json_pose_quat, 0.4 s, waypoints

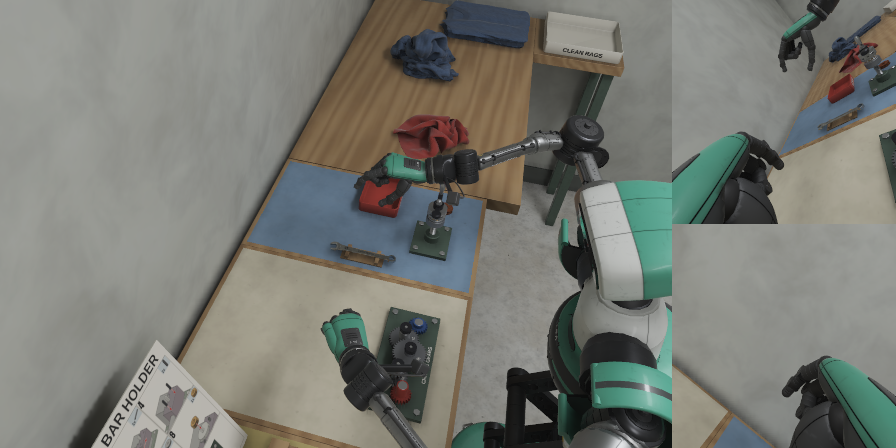R 564 -241 232, 61 10 -79, 78 13 61, 39, tips 15 9 124, 16 84 126, 6 43 74, -10 40 66, -22 40 60. L 530 106 147, 24 -39 -89, -38 80 -46, 47, tips 15 -5 124, 15 -89 125, 7 -44 74, -10 -40 66, -22 -39 59. Base. Camera 404 799 1142, 16 -70 -70, -96 -26 4
{"right": {"position": [0.564, -0.241, 0.232], "rotation": [0.211, 0.612, 0.721, 0.246], "gripper": 0.039, "thumb": [0.015, 0.009, 0.124], "index": [0.016, 0.084, 0.126], "middle": [0.006, 0.043, 0.074], "ring": [-0.010, 0.040, 0.066], "little": [-0.022, 0.040, 0.060]}, "left": {"position": [0.530, 0.106, 0.147], "rotation": [0.076, -0.220, 0.947, -0.224], "gripper": 0.047, "thumb": [0.015, -0.005, 0.124], "index": [0.015, -0.089, 0.125], "middle": [0.007, -0.044, 0.074], "ring": [-0.010, -0.040, 0.066], "little": [-0.022, -0.039, 0.059]}, "base": [0.000, 0.000, 0.000]}

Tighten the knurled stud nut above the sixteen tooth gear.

{"right": {"position": [0.564, -0.242, 0.231], "gripper": 0.040, "middle": [0.006, 0.044, 0.073], "little": [-0.021, 0.040, 0.060]}, "left": {"position": [0.543, 0.108, 0.153], "rotation": [0.119, -0.334, 0.901, -0.250], "thumb": [0.016, -0.005, 0.124], "little": [-0.021, -0.039, 0.058]}}
